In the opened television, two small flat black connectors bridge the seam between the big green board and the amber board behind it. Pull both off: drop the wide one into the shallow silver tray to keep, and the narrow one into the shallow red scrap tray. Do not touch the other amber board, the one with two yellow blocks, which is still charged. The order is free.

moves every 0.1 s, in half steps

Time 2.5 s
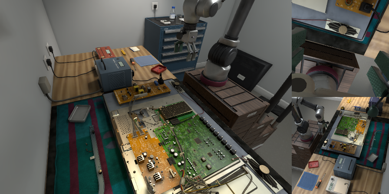C539 R554587450500600500460500592112

R502498500500500500460
R501498490500500500460
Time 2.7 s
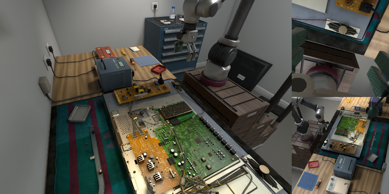C539 R554587450500600500460500592112

R497500475500500500460
R491504453
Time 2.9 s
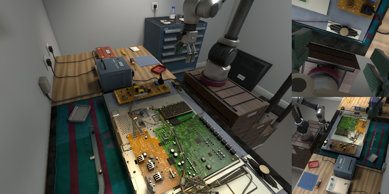C539 R553587447500600500460500592089

R484510430500500500460
R480512409500500500460
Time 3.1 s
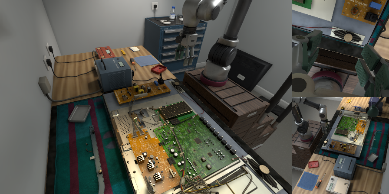C539 R551589439500600501460499592072

R478514397498500500460
R476514393
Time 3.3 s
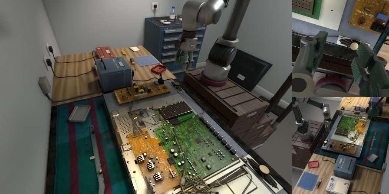C539 R549590428500600501460499592044

R474514392
R474514392498500502500
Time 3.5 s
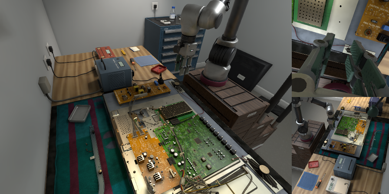C539 R546592417500600501460500592033

R476516393
R476516393
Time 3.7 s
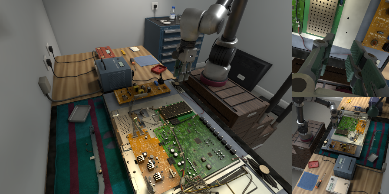C539 R543594406500600501460499592032

R474514392
R474514390
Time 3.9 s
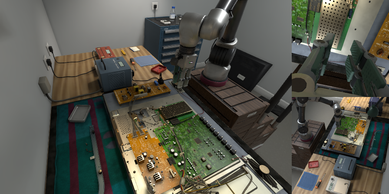C539 R541596395500600501460499592033

R474514392
R474514392
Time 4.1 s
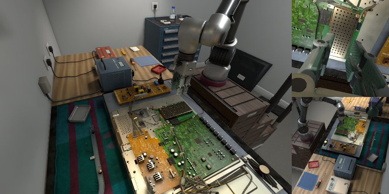C539 R538597384500600501460499592033

R474514392
R474516392
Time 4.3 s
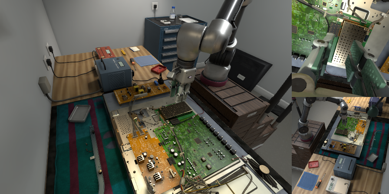C539 R535599373500600501460499592032

R474516392
R474516392
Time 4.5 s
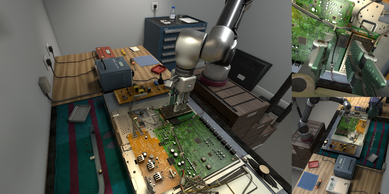C539 R533601362500600501460499592032

R474516394
R474518394
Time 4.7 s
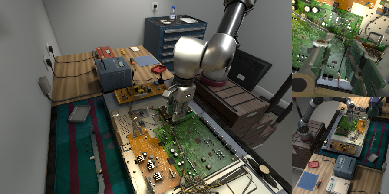C539 R530603351500600501460499592032

R474522394
R474528396
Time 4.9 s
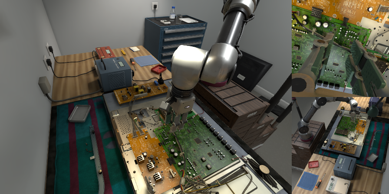C539 R528606340500600501460499592033

R473534398
R476542409
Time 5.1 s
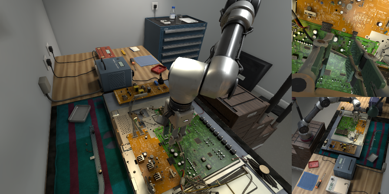C539 R525610329500600501460499592032

R481552423
R486550448
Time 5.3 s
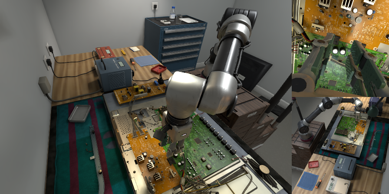C539 R523616322500600501460499592032

R493540473
R497522492
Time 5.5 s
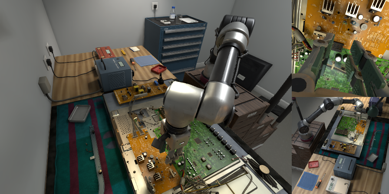C539 R523620320500600500460500592032

hold
R500500502
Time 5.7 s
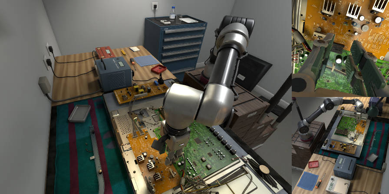C539 R523620320500600500460500592033

R500496502
hold
R502504502
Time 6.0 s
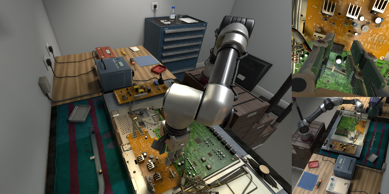C539 R523620320500600500460500592033

R502516500
R504528500
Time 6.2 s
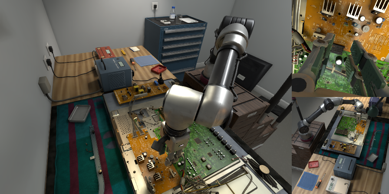C539 R523622319500600500460500592032

R504534500
R504532502
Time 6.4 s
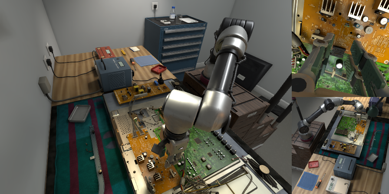C539 R523626319500600500460500592032

R502528502500500500500
R502518502
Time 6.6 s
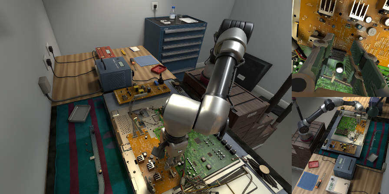C539 R523629319500600500460500592032

R500512502
hold
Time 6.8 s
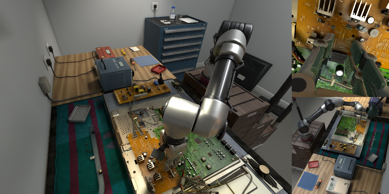C539 R523631319500600500460500592032

hold
R502496502
hold
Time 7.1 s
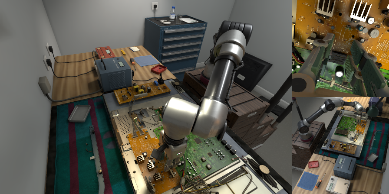C539 R523631319500600500460500592032

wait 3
R502494504
R502492504
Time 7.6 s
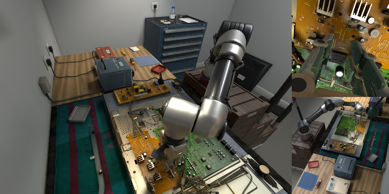C539 R523631319500600500460500592032

hold
hold
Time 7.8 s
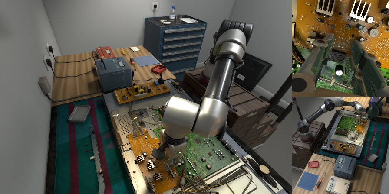C539 R523631319500600500460500592032

hold
R502500502
hold
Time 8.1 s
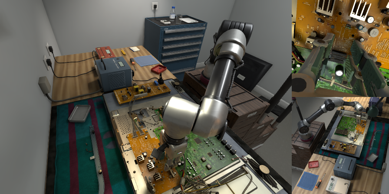C539 R523631319500600500460500592032

R502500502
hold
hold
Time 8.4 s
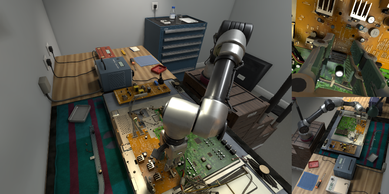C539 R523632319500600500460500592032

hold
R500496502500500500478
hold
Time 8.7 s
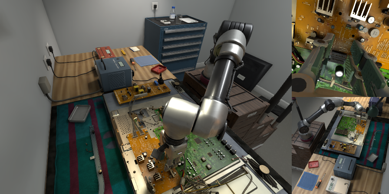C539 R523631319500600500460500592032

hold
hold
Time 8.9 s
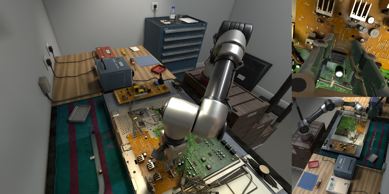C539 R523632319500600500460500592032

hold
hold
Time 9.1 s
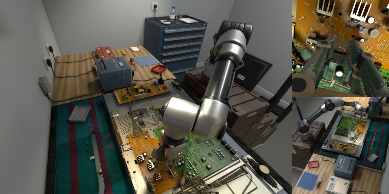C539 R523631319500600500460500592025

hold
hold
hold
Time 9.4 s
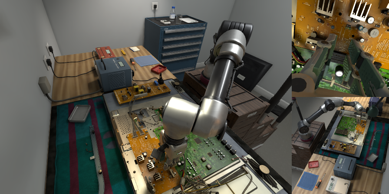C539 R523631319500600500460500592024

hold
R502492502
R502486502
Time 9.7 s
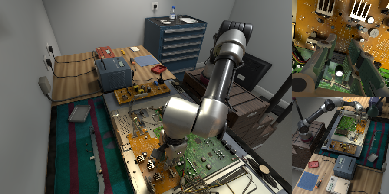C539 R523631319500600500460500592024

R502482502
R502474502
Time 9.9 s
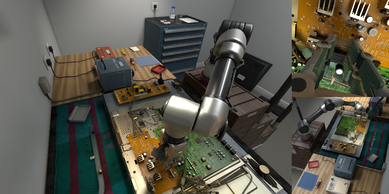C539 R523629319500600500460500592024

R500456504
R495440507
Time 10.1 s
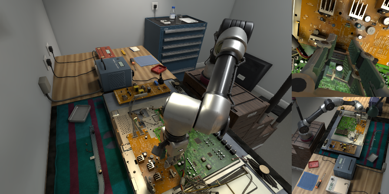C539 R523626320500600500460500592024

R471428521
R445432540
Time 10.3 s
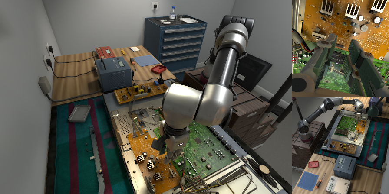C539 R521619321499600500460500592024

R421448557
R410464564498500504500
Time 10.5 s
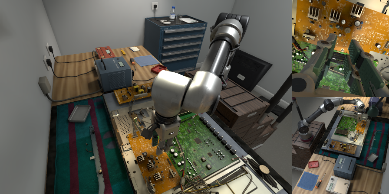C539 R513613326500600500460500592024

R406480566497500508500
R406486568497500512500
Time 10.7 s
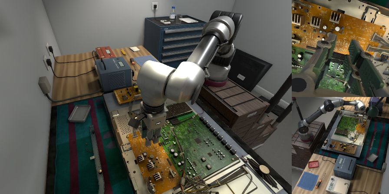C539 R503611333498600499460500592024

R406492568494500515500
R404494570492500517500
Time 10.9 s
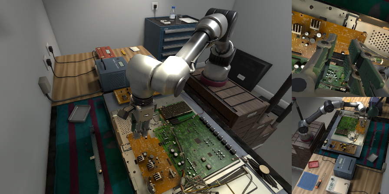C539 R493611339493600497460500592024

R406494570492500519500
R406494570492502521500
